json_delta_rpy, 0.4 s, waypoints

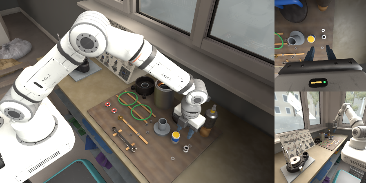R 500 -426 143, 0 0 -100, 0 -100 0, 40. Base. Camera 45 -650 809, 49 55 -68, 74 -67 -1

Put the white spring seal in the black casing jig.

{"arm": {"position": {"x": 11.7, "y": -20.8, "z": -75.6}, "rotation": {"roll": -0.4, "pitch": -0.3, "yaw": 0.0}, "grip": 0.30}, "base": {"forward": -0.1, "left": 0.0, "turn_left": 0.0}}
